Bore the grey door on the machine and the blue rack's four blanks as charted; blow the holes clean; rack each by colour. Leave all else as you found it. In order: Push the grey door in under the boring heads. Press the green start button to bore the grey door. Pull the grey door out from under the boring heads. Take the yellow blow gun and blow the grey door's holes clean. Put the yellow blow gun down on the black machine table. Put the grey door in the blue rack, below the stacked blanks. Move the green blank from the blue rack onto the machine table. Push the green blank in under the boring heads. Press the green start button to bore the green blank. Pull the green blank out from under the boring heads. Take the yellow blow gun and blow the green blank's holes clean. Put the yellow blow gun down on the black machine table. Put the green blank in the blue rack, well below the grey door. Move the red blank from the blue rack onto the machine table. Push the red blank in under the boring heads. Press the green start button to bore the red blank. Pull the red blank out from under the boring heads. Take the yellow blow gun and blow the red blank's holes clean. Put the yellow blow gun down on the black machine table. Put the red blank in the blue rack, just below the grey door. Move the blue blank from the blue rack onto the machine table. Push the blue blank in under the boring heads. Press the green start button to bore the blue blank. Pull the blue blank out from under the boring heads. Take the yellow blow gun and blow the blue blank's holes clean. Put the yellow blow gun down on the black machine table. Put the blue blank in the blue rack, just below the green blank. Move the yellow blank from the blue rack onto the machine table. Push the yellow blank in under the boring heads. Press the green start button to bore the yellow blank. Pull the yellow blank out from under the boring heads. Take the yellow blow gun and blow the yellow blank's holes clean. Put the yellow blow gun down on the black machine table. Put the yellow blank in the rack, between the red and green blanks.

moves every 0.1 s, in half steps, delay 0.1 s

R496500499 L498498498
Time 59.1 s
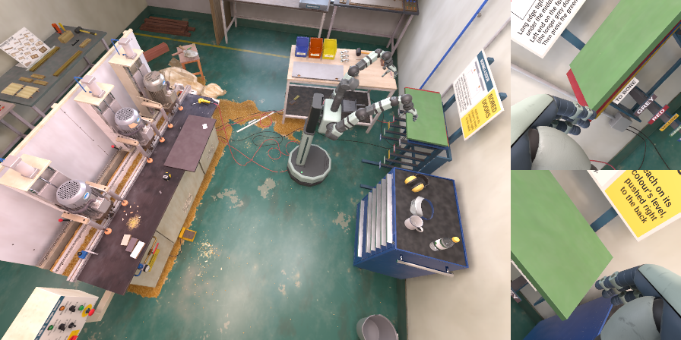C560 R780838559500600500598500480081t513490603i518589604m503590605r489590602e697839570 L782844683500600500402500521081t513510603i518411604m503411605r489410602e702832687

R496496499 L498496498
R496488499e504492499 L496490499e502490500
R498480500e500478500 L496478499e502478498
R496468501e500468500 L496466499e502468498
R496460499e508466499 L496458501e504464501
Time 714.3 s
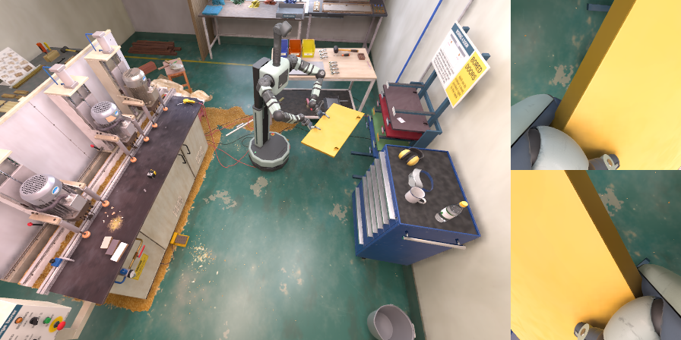C556 R625850596588480456516598488013t512530602i517555605m502555604r490554601e532796586 L651848631567481429483402511012t513472603i518447605m508447605r490448602e633795724

Rt501521491m502486494r500490495 B492506559
B492506556
B493505552
Rr500491496 B493505549
Lt503472486m496518490 B494505544
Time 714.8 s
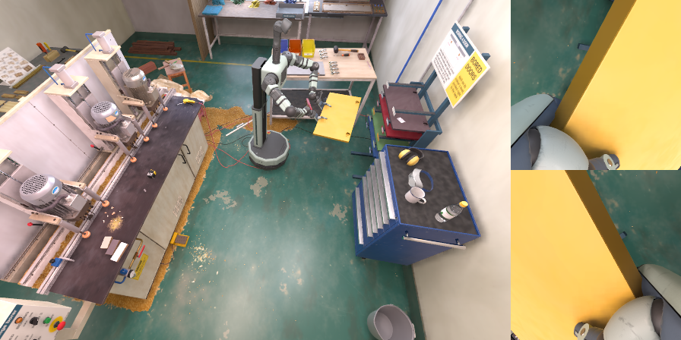C556 R644850627595480477518598491013t512530602i517555605m504555604r489554601e556796598 L661848668582481445481402507012t513472603i518447605m508447605r490448602e624796754

B495505539
Rr501492497 B495504534
Lm495519490 B496503529
B497502525
B498502520
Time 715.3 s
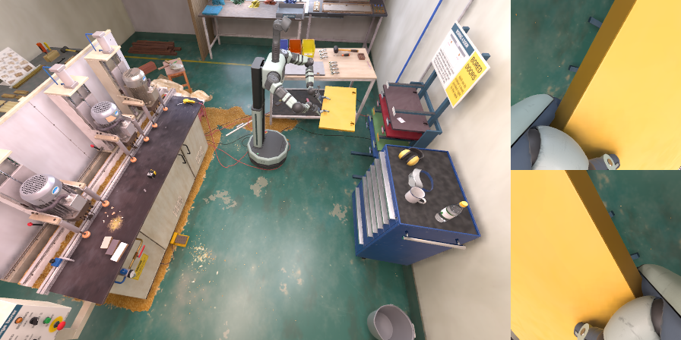C556 R653850650598480491519598494013t512530602i517555605m504555604r489554600e569796608 L664848692589481458481402504012t513472603i518447605m507447605r490448602e614796772

Lt504472486m501516492r500510495 B498501514
L498492498m503515493 B498501509
hold
hold
Lt503472487m501516492r501509496
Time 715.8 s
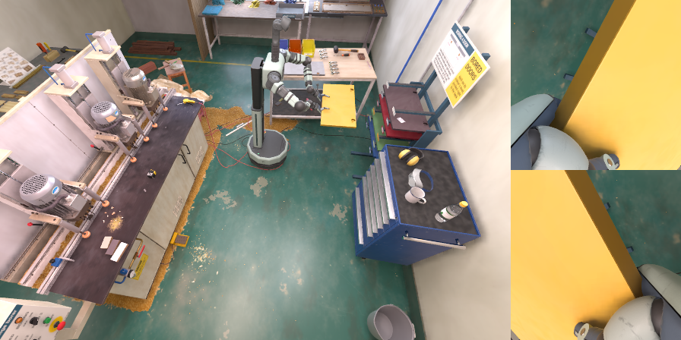C556 R655850657598481496519598495013t512530602i517555605m504555604r489554600e573796611 L664848700591481462480402503012t513472603i517447605m503447604r489448601e610796777

hold
hold
hold
R494492501500500500500 L494492503500500500500
R494500501e500508500 L494500501e500508500
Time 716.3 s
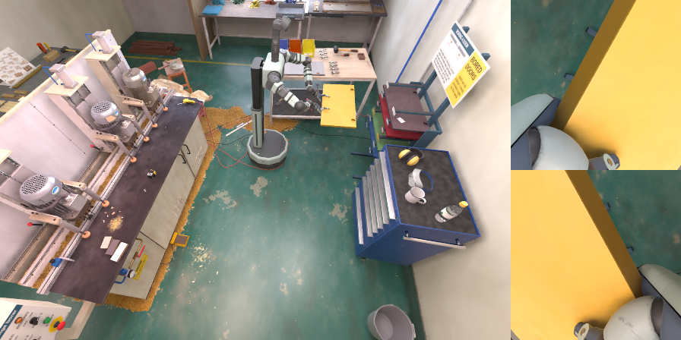C556 R655850657598481496519598495013t512530602i517555605m504555604r489554600e573796611 L664848700591481462480402503012t513472603i517447605m505447604r489448601e610796777

R496514500e502524504 L496514500e501522494
R498530500e505536508 L498528500e501536492
R500538500e507542509 L500538500t503472486i498529484m499517491r501508497e501542490
R498540500e507544509 L498540500e503542488
R496534500e505544508 L496536500m501516492e503542492
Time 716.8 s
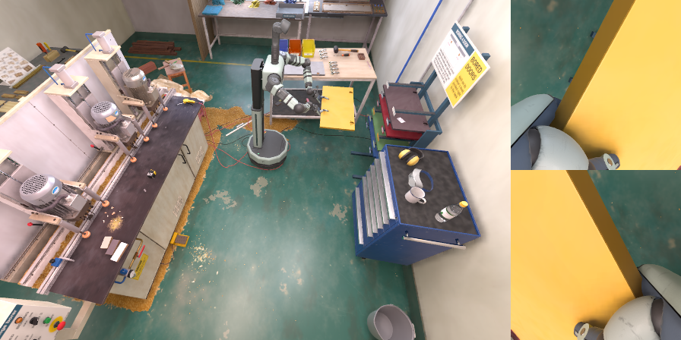C556 R654858657599484496516599495013t513530602i517555605m504555604r489554600e573803611 L664856700591484462483401501012t513472603i518447605m503447604r489448601e610803778

R496532500e505542506 L496530500m504514494e503540492
R496530500e505542506 L498528502e503540494
R498520500e504536502 L498520502m501516492e502536498
R498504500e504522504 Le504522496
hold
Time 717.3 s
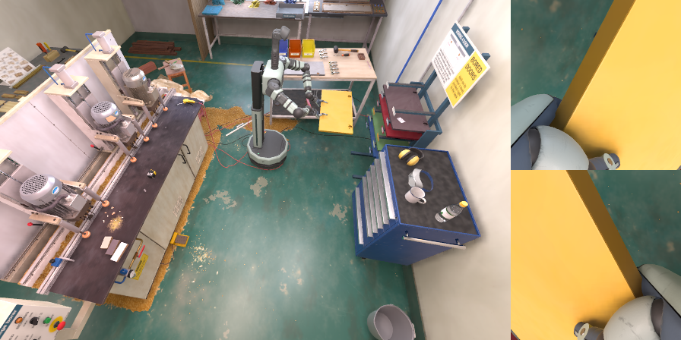C556 R654869657599484496516599494013t513530602i517555605m504555604r489554600e573814611 L663867700591484462483401501012t513472603i519447605m504447604r490448601e610814778

hold
Lm499517491
hold
R496496500 L498496500
R490506501 L492506503
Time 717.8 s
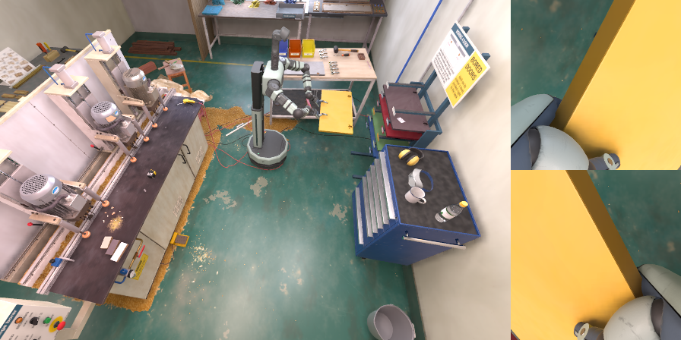C556 R654868657599483496516599494013t513530602i517555605m504555604r489554600e572815610 L663866700591484462483401502012t513472603i519447605m507447604r490448601e610814779

R480518504 L481518506m497518490
R467540510 L467540510
R455558513 L457556513495500494500
R451566513501498494500 L451566515i496528485m495520489r501508497
R455560511 L455560513
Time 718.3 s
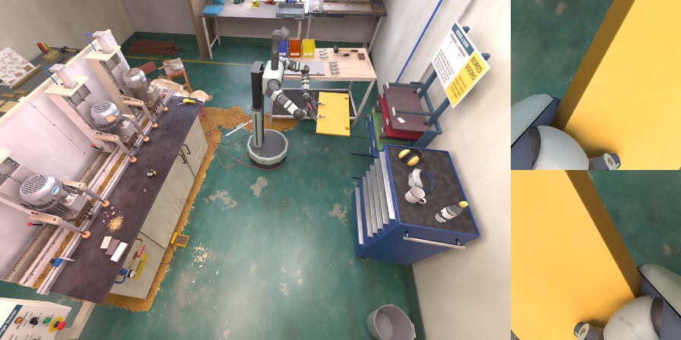C556 R648878659599484496516599494013t513530602i517555605m504555604r489554600e573819614 L657876702591484462484401502012t514472603i520447605m509447604r490448601e609818776

R463546508 L463546510
R474528505 L477526507495500494500m499517492
R488508503t501521490i499473487r501493498 L488508503
Lm501515493
Li497529484m504513494
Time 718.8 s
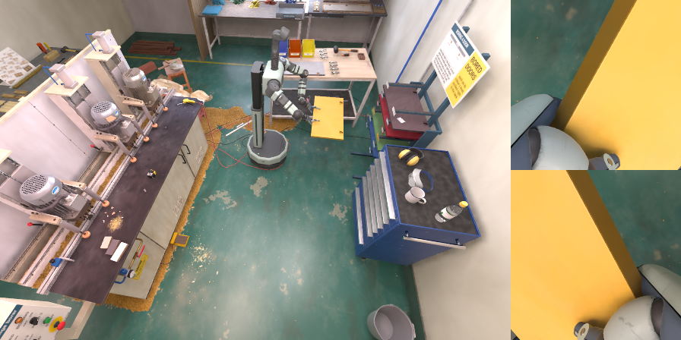C556 R640890661599484496516599495012t513530602i518555605m504555604r489554600e573826620 L649889704591484462484401502012t513472603i519447605m500447604r490448601e607824770

Ri497474488
hold
R498494498501500492500 Lm502515493r501508497 B503500500
B507500500
Lm501516492 B513501500
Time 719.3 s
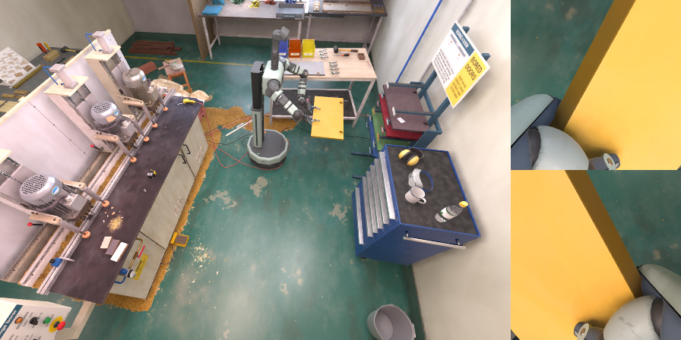C556 R640890661599484496516599496012t513530602i520555605m504555604r489555601e573826619 L650888704591484462484401502012t513472603i518447605m503447604r490448601e607825770

B518501500
B523501501
B527501501
B532501501
R498492500 B537501501
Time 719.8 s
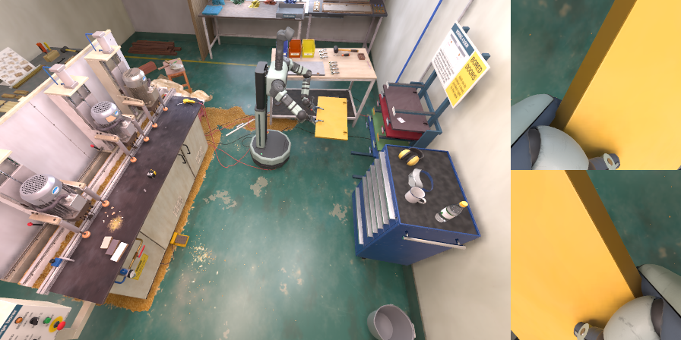C556 R651890659599484496516599496012t513530602i520555605m504555604r489555601e583826617 L660889702591484462484401502012t513472603i518447605m504447604r490448601e617825769

B541501501
B544502501
B546502501
B550502501
B553502501
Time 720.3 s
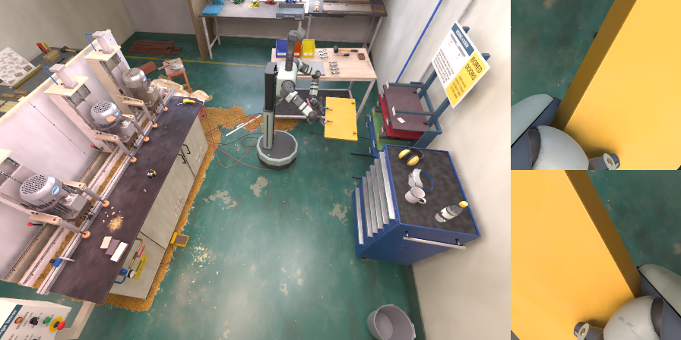C556 R674891656599484497516599496012t513530602i520555605m504555604r489555601e606826614 L683889698591484463484401502012t513472603i518447605m504447604r490448601e639825765

Rt502521490i497474487r501492497 B555502501
B557502501
B557502501
B558502501
B558502501
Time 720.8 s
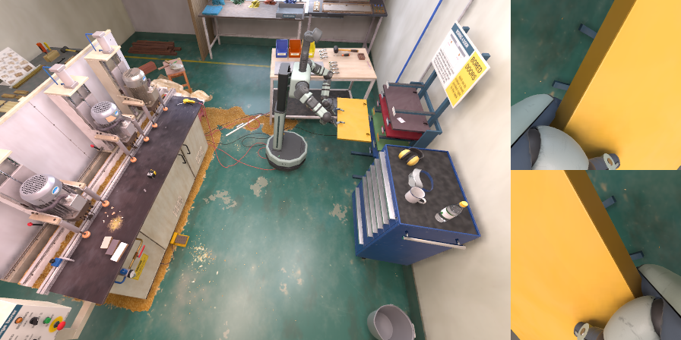C556 R704890651599484497516599496012t513530602i518555605m504555604r489555600e636826608 L712889694592484463484401502012t513472603i518447605m504447604r490448601e669825760

B558502502
B558502502
B556502501
B554502501
B551502501
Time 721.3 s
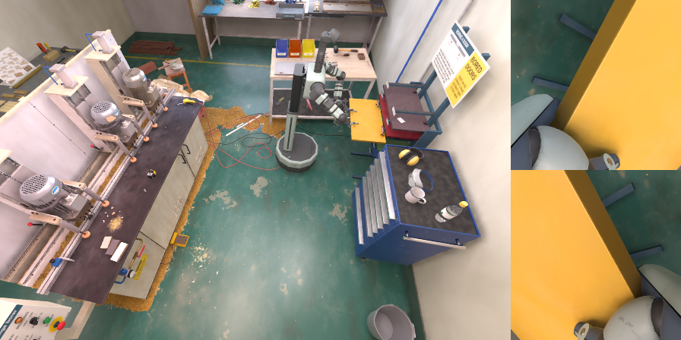C556 R732890646599484497516599495012t513530602i518555605m504555604r489554600e668826603 L741889689592484464484401502012t513472603i518447605m504447604r490448601e700825755

B549502501
B547502501
B543501501
B539501501
B535501501
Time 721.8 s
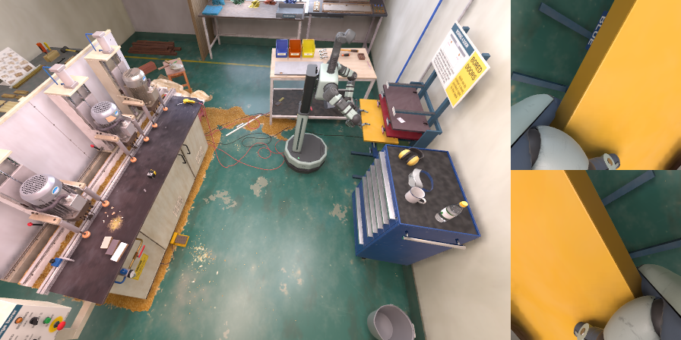C556 R759890642599484498516599496012t513530602i518555605m504555604r489554600e695826599 L768889685592484464484401502012t513472603i518447605m504447604r490448601e726824751

B531501501
B526501500
B522501500
B517501500
B512501501
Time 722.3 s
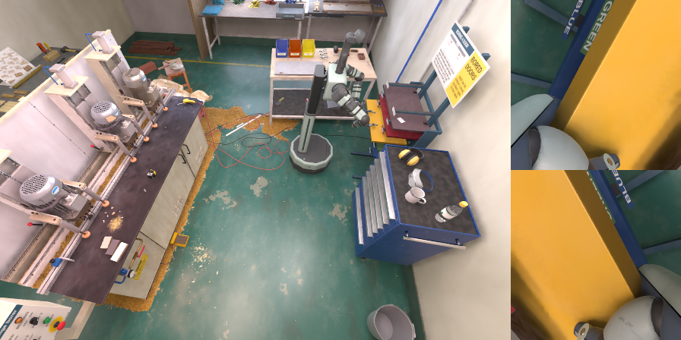C556 R777890640599484498516599496012t513530602i518555605m504555604r489554600e711826597 L785889683592484464484401502012t513472603i518447605m504447604r490448601e742824748

B506500500
hold
hold
hold
hold
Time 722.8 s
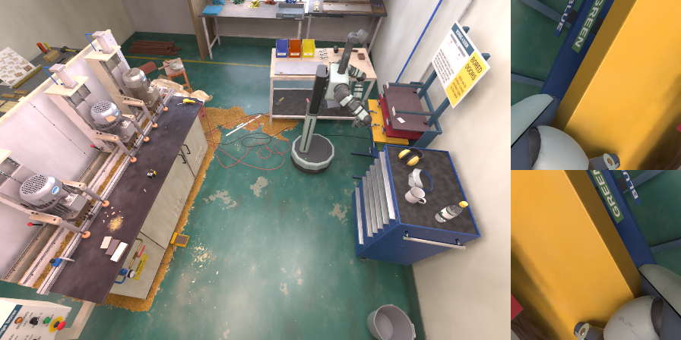C556 R781890639599484498516599496012t513530602i518555605m504555604r489554600e714826596 L789888682592484464484401502012t513472603i518447605m504447604r490448601e745824748

hold
R502498500500500500500t503521490i499473487m500486493r501493498 L502496502500500500500
R506500501 L506500501
R520504500 L520504500
R536506496 L536506496
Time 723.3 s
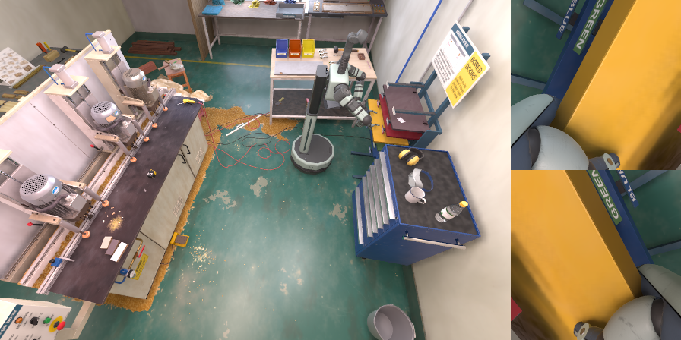C556 R782891639599487498513599495012t513530602i517555605m504555604r489554600e714826595 L790889682592487464486401500012t513472603i518447605m504447604r490448601e745824749

R550506493 L550506493
R553506488 L553506490
R549502489 L549502491
R541500492 L542500494
R529496493 L530496495
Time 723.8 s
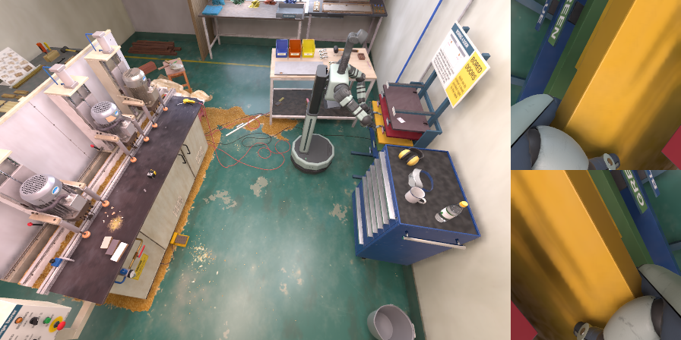C556 R795895637599487498513599495012t513530602i517555605m504555604r489554601e714828599 L803893680592487464486401500012t513472603i518447605m504447604r490448601e744826746

R521494494 L522496496
R517496494 L518496498
R516496496 L516496498498500496500
R512496497502500496500 L512494499498500498500
R510494495502500500500 L508494497498500500500
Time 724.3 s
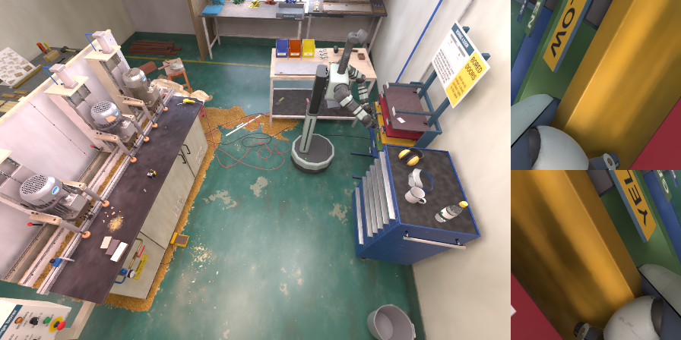C556 R802896636599487498513599495012t513530602i517555605m504555604r490554601e716829602 L810894679592487464486401500012t513472603i518447605m504447604r490448601e744827743

R512496495502498502500 L510494497498500502500
R512496495502498500500 L510492497498500504500
Rt503524489r501493498 L508492497
hold
hold
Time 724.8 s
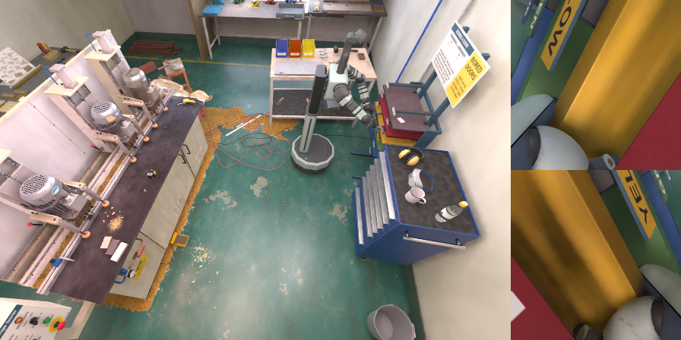C556 R802897636600491497509600496012t512528602i517553604m504553603r490553600e716829602 L810895679593491464491400500012t513473603i518448605m504448604r490449601e744827743

hold
R508496495500498498500t501513496i500487495m500494498r500497499 L506494499t501484494i499515494m500508497r500503499
Rt500501500i500499500m500499500r499500500 L504494500500500498500t500499500i500501500m500501500r500501500
R506494497t500499500i500501500m500501500r500501500 L502494500t500501500i500499500m500499500r500499500
R504494498 L500494500
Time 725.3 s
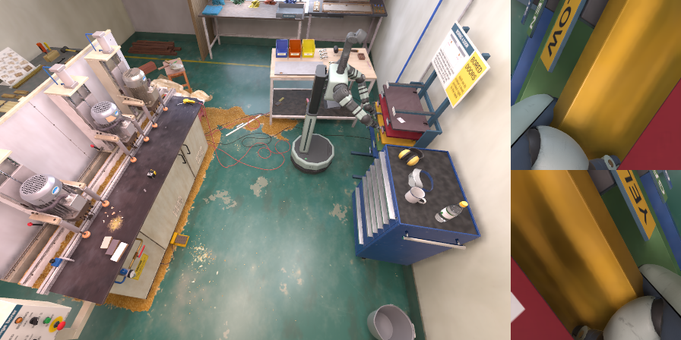C556 R802897636600491497509600496015t512526603i518554604m504554603r490553600e716829603 L811895679593491464490400500015t513474603i518446605m504447604r490448601e744827743

R502496498500498498500i500500499m500501500r501501500 L496496500500500500500i500501499m500500499r500500499
R498496498500498500500t500499500i500501500r500501500 L492496501500500502500t500501500i500501500r500500499
R496496498500498502500t500495500i500504500m500505500r500505500 L490498501t500505500i500497500m500497500r500496500
R494496499t500488501i500510501m500511501r500510501 L488498501500500502500t500510501i500492500m500491501r500491501
R488496499t501486501r500509501 L482498502t500510501i500490499m500488500r500488501
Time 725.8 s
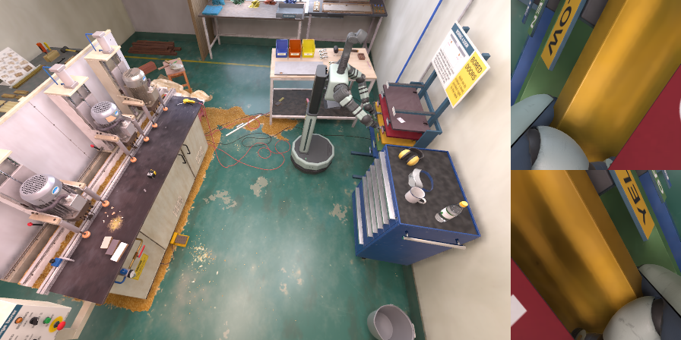C556 R802897636600491497509600497022t512523603i518558604m504558603r490557601e716828602 L810894679593491464491400501021t513477603i518443605m504443604r490444601e744827744

R478498502t501491501i500505501m500505501 L476500505i500493500m500492501r500493501
R462502506498500504500t500498501m500500501 L465502508502500502500t500504500i500498500m500498500
R447504512 L451502511t500502500
R437502513 L439498512
R433500513500498500500 L433498513
